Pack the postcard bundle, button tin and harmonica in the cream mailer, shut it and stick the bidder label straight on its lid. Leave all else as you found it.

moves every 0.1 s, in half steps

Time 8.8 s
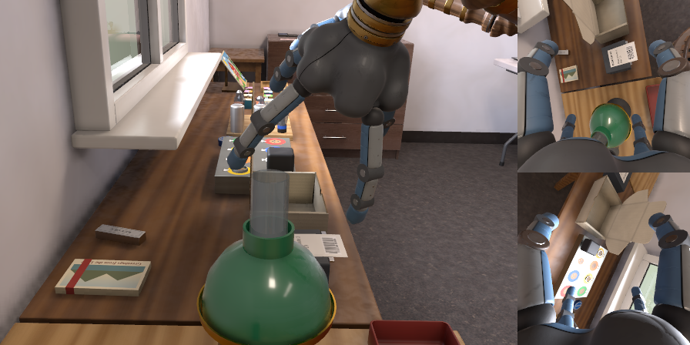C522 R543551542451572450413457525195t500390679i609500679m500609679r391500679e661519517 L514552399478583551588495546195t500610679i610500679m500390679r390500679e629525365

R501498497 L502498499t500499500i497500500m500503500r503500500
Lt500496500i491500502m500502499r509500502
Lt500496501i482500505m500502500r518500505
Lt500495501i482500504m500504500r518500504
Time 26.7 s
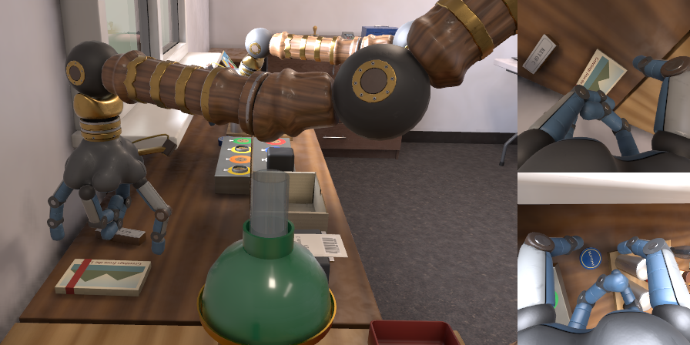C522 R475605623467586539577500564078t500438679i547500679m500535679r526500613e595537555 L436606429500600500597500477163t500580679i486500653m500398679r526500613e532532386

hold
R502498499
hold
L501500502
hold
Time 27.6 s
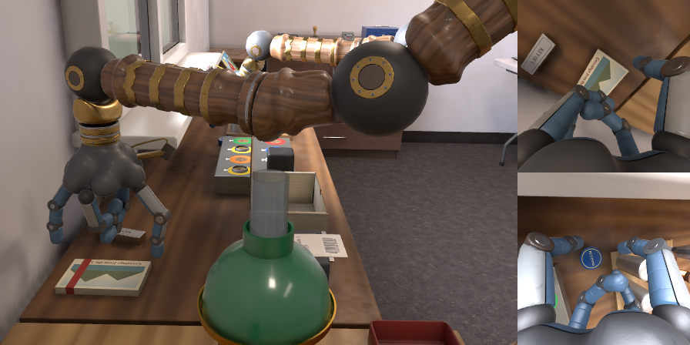C522 R476608623468586539577500564078t500438679i547500679m500535679r526500613e595537555 L435609429500600500597499477163t500580679i486500653m500398679r526500613e531532387

R510548494 L493546499
R507544496 L494544501501500502500
R506538499 L496538500
R506532499 L497530499
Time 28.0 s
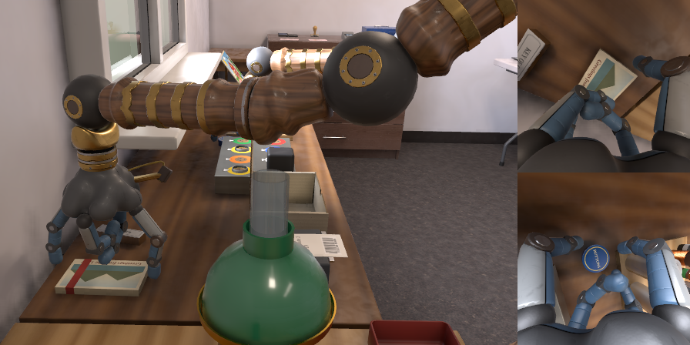C522 R477618623468586540577499563078t500438679i547500679m500535679r526500613e594538553 L433619430500600500597500477163t500580679i486500653m500398679r526500613e529530391

R504526500 L497524499
R503522501 L500522500
R500510500
L503502498
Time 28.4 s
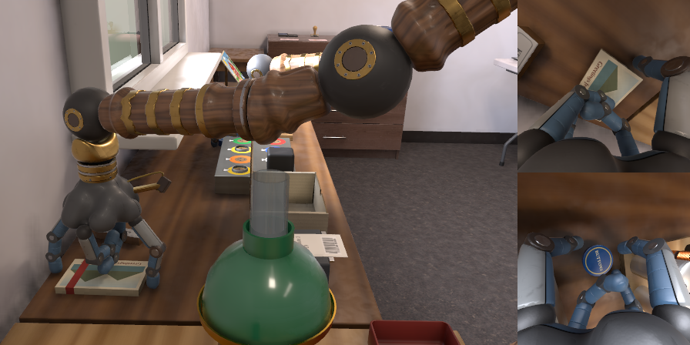C522 R476622623468586540577500563078t500438679i547500679m500535679r526500613e592537553 L433623430500600500597500477163t500580679i486500653m500398679r526500613e528528393

Rt500501500
R503500498m500499500
Rt500502500m499499501
Rm499498501
Rt500503500
Rt500501499 L504496500
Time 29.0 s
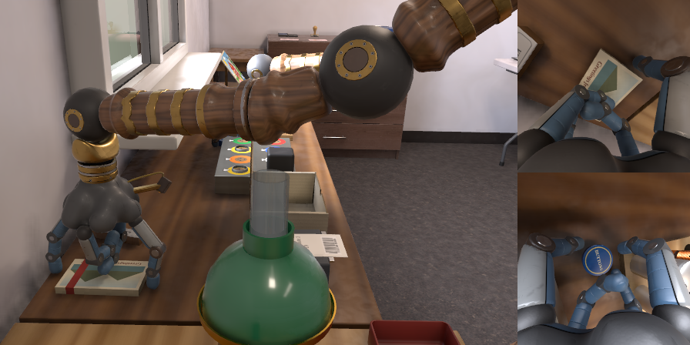C522 R477622623468586540577499563074t500440679i547500679m500534679r526500613e592537553 L433623430500600500597500477163t500580679i486500653m500398679r526500613e528528393

Rm498501500
Rt500498500m498502499
Rm497503499
Rt500498501m497504499
Rt500497501m497504500 Lt500482501m500512502
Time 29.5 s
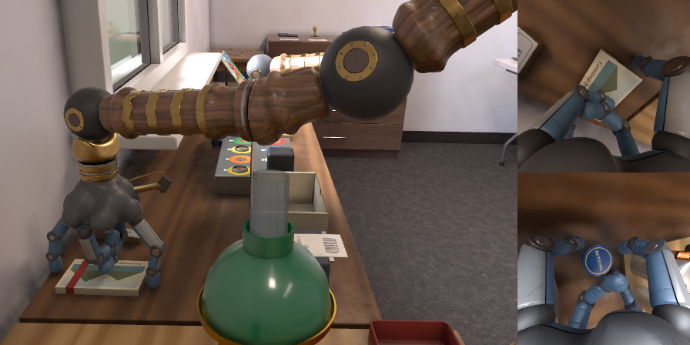C522 R477623623468586540577500563077t500439678i547500679m499536678r526500613e592537553 L433623430500600500597500477162t500579679i486500653m500398679r526500613e529528393

Rt500497501m499503501
Rt500496501m500502503 Lt500486500m500511502
Rm502498502 Lt500489498m500509500
Rt500499500m503496502 Lt500488497m500510500
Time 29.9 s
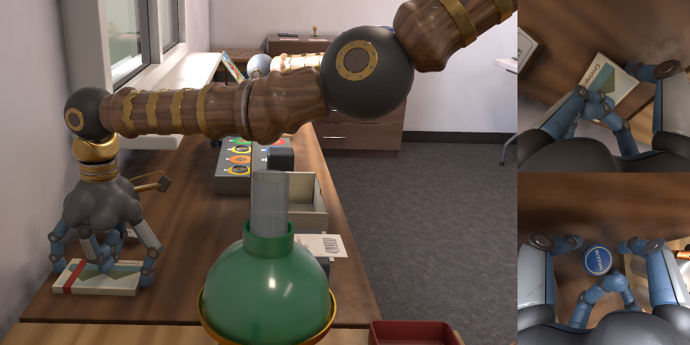C522 R477622623468586540577500563079t500436679i547500679m500535679r526500613e592537553 L433623430500600500597500477138t500564679i486500653m500406680r526500613e529528393

Rt500502499m504496501 Lt500486497m500510501
Rt500504499m502496500 Lt500486497
Rt500505498m500499499 Lt500486497
Rt500506499m496502498
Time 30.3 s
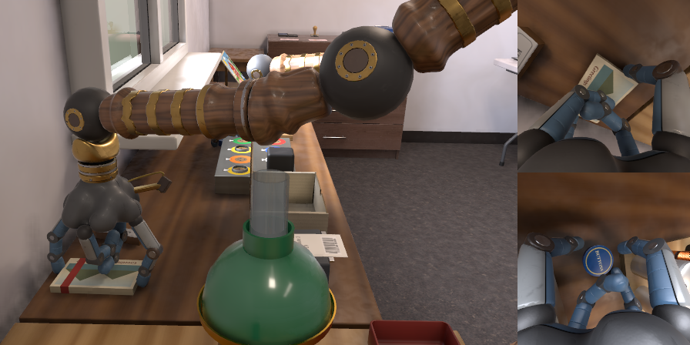C522 R476623623468586539577500563072t500440678i547500679m503531679r526500613e592537553 L433623430500600500597500477137t500560678i486500653m500403679r526500613e529528393

Rm494507499
Rm492507499
R503498498t500498501m493509500
Rt500495501m495508501
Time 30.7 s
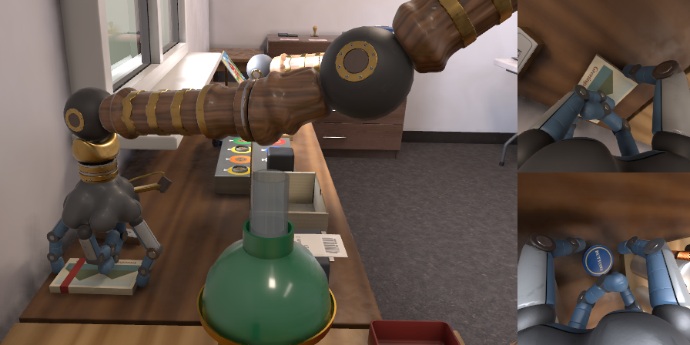C522 R477623623468586540577499564076t500442678i547500679m497537677r526500613e592537553 L433623430500600500597500477137t500559678i486500653m500402679r526500613e529528393

Rt500510501m501493501
Rt500517500m503492501
Rt500517500
Rt500518498
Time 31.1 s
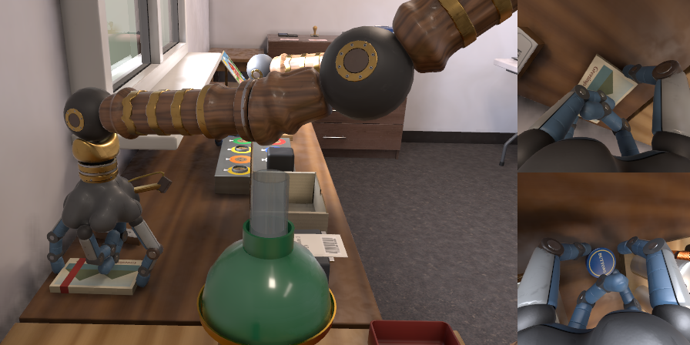C522 R477622623468586540577500564056t500455679i547500679m499531678r526500613e592537553 L433623430500600500597500477137t500559678i486500653m500402679r526500613e529528393

Rt500515497
Rt500510497m501496500
Rt500501498
Rt500493498
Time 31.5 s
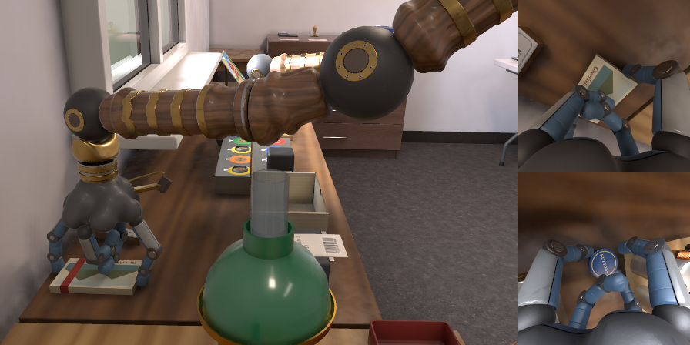C522 R477622623468586540577499563054t500460678i547500679m502533680r526500613e592537553 L433623430500600500597500477137t500559678i486500653m500402679r526500613e529528393

Rt500488497
Rt500487498
Rt500490500
Rt500500502m499497500
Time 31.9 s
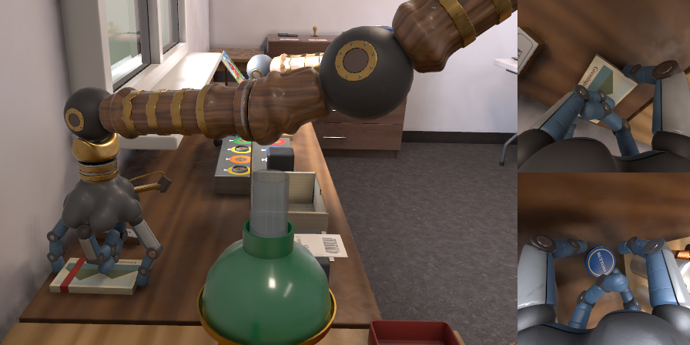C522 R477623623468586540577499563063t500446676i547500679m502529679r526500613e592537553 L433623430500600500597500477137t500559678i486500653m500402679r526500613e529528393

Rt500505503m500496500
Rt500499502m498496500
Rt500504501m498493500
Rt500514500m499493500
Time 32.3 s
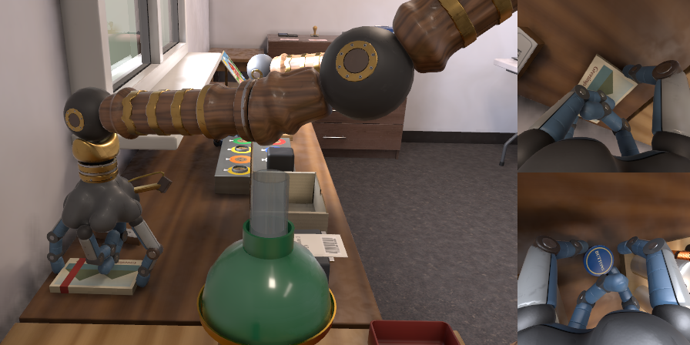C522 R477622623468586539577500564056t500449679i547500679m501525679r526500613e592537553 L433623430500600500597500477137t500559678i486500653m500402679r526500613e529528393

Rt500515500m499493500
Rt500517499m498492500
Rt500520495m497492500
Rt500521492m496492499
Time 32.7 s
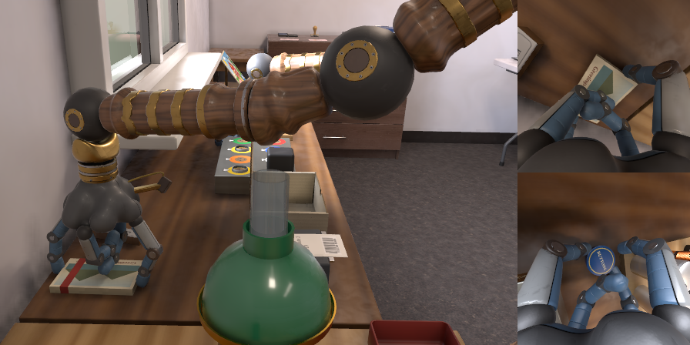C522 R476622623468586540577500564051t500456681i547500679m502527684r526500613e592537553 L433623429500600500597500477137t500559678i486500653m500402679r526500613e529528393

Rt500515492m494492499
Rt500508494m491491499
hold
hold
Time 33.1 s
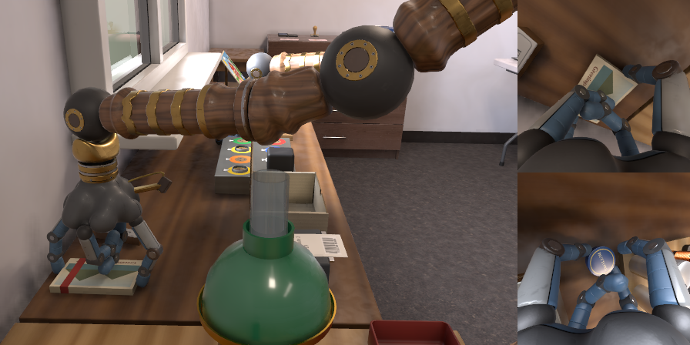C522 R476621623468586540577499563051t500456678i547500679m501527686r526500613e592537553 L433623430500600500597500477137t500559678i486500653m500402679r526500613e528528393

hold
hold
R504494500 L502480499
R503474498e505496509 L503462501
R508450493498494501500t500498501e519506513 L508446502501498502500
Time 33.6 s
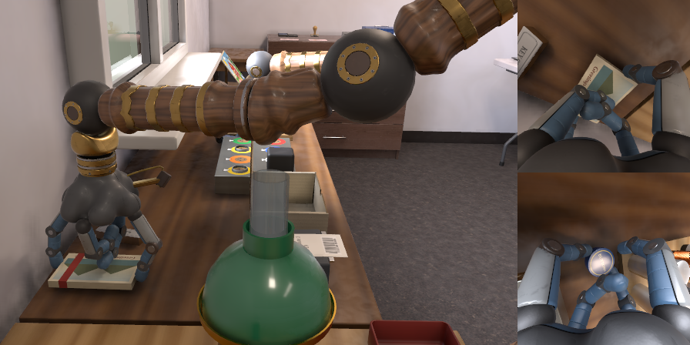C522 R477619623468586540577499563052t500458678i547500679m494529687r526500613e594537553 L433619430500600500597500478137t500559678i486500653m500402679r526500613e529529391

R513432486498486501500t500495503m497490497 L516432505502492503500
R523432464498478501500t500494503m497490497 L527418512506486506500e520522475
R530438444500470500500m496493498 L538412522507480508500
R535452435500464500500t500504499m496494498 L544414530509478509500
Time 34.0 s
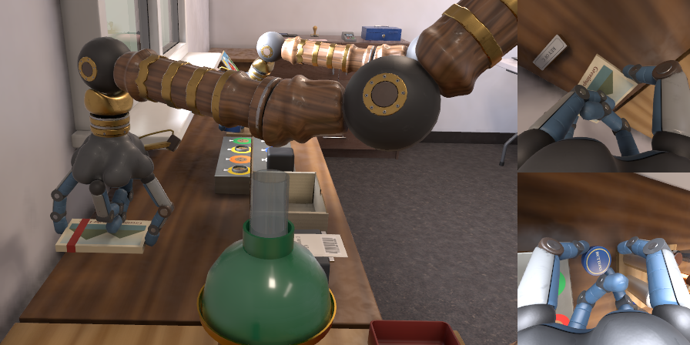C522 R481605615462586534566500575054t500450681i547500679m489523685r526500613e605545552 L438602433494600503599506488137t500559678i486500653m500402679r526500613e536537385

R535464435500464500500t500509496m496494498 L549418534510476510500
R534472433499464498500 L550420536510474510500
R534474430499464498500t500503499 L551420538513476511500
R535474432499464498500t500504499m498492497 L550420536514476513500
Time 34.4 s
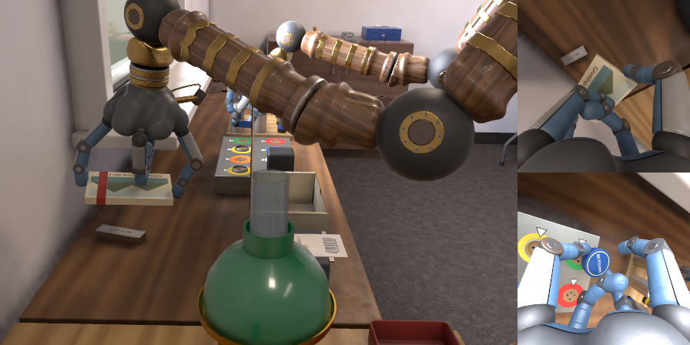C522 R488599600455586522542499591051t500454679i547500679m484525686r526500613e617553546 L449584441484598510599515507137t500559678i486500653m500402679r526500613e547546385

R537472431499464498500t500505498m497491497e534518483 L550420536514474513500
R536470429499464498500t500508497m496492497e531516485 L548418537516474512500
R534470430499464498500t500510497m496492497e525514484 L547416538516476512500
R534470430499464498500t500510497m497491497 L547418538516476512500
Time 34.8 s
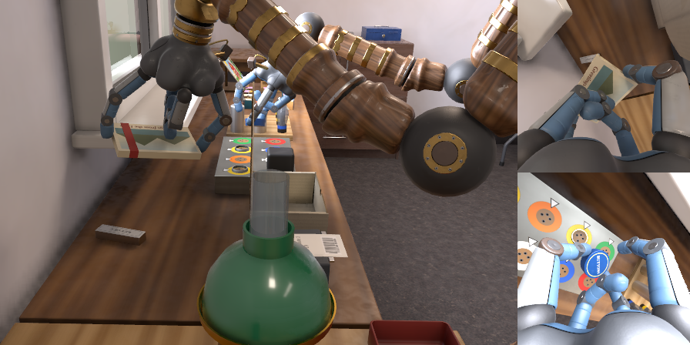C522 R496592584451587509516499599049t500456678i547500679m478525685r526500613e625558540 L459565450471594517593523529137t500559678i486500653m500402679r526500613e554551388

R535468432499464498500t500509497m497490497 L547418538519476513500e514508513
R534468430497464499500 L549420539520476512500
R534468430497464499500 L553422537520476512500
R534470430499464498500 L564432540519476510500
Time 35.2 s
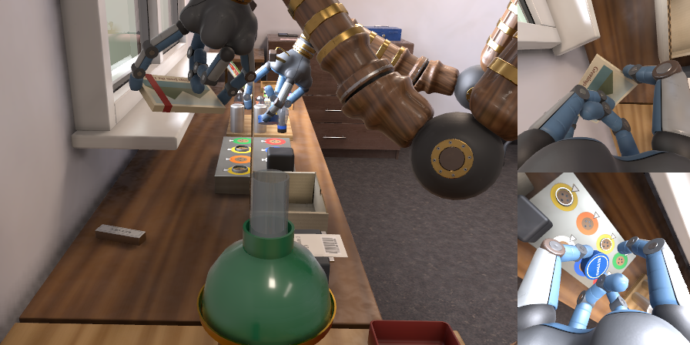C522 R503586568450587495489499599047t500460677i547500679m472526685r526500613e630561535 L469547459458588524583526550137t500559678i486500653m500402679r526500613e559553391

R534472430499464498500 L573444540521476509500
R534472430499464498500 L582462539520478507500
R534472430499464498500 L589480537516480505500
R534472430498462497500 L595500534513482499500
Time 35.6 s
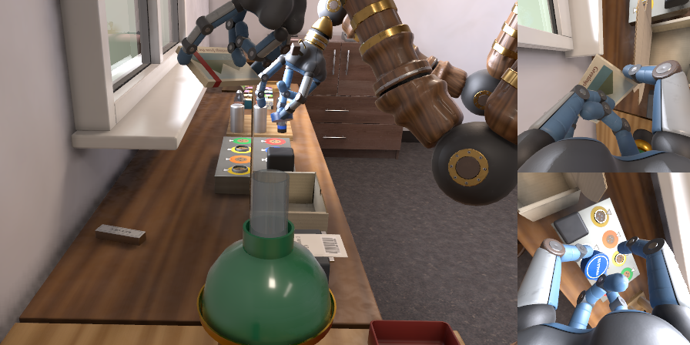C522 R511580553454587483463499593047t500460677i547500679m472526685r526500613e632562531 L487538468449581528571521567137t500559678i486500653m500402679r526500613e569558396

R533472431498464497500 L594516532512484498500
R528476443499470498500e501498506 L589530528509484495500
R521482456499478498500 L588540526505486493500
R511488475499488498500 L581552526504486491500
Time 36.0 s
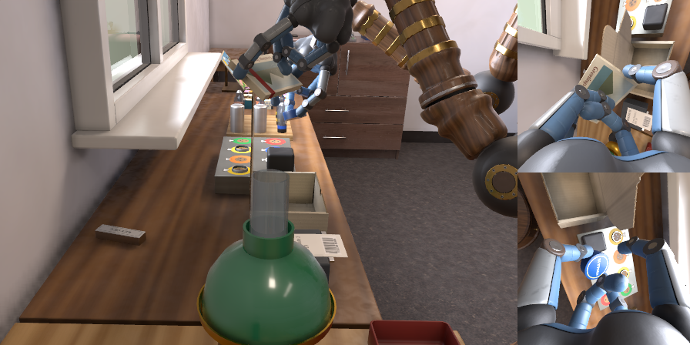C522 R517575540460587473443499582047t500460677i547500679m472526685r526500613e633563530 L507544475449581528563514577137t500559678i486500653m500402679r526500613e585563398

L572564526502488487500
R502498499500498500500 L562572525500488484500
L550580524498488480500
L533586523495490480500
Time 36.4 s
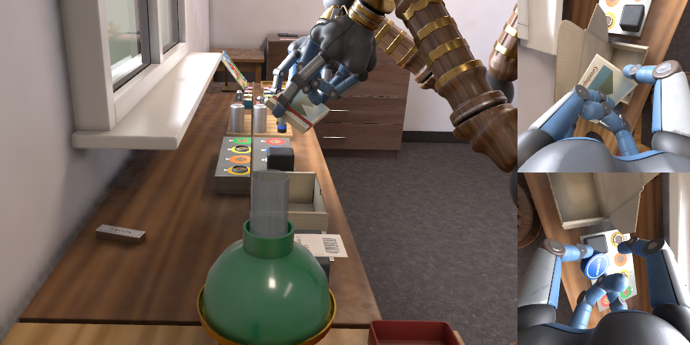C522 R518574539461588472441500581047t500460677i547500679m472526685r526500613e632563530 L521561481456587523556506583137t500559678i486500653m500402679r526500613e597566398

R501498497 L518590520494492478500
L505594518493492476500
L491594517491492475500
L478590514491494475500e450490510
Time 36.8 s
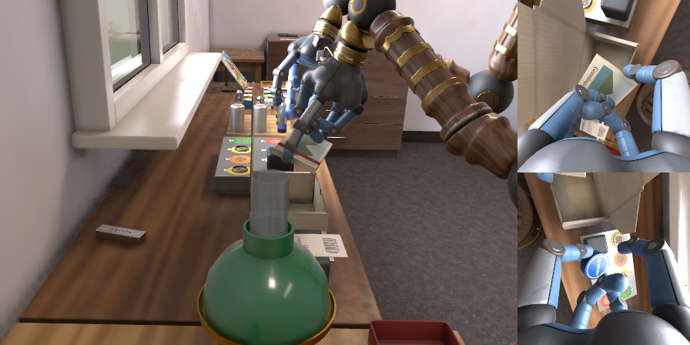C522 R518574539461588472441500581047t500460677i547500679m472526685r526500613e632563530 L523583485471595515550502586137t500559678i486500653m500402679r526500613e595566399

L471582514492494477500e443488509
L471564509494496481500
L477544504495498487500
L488520500499498494500
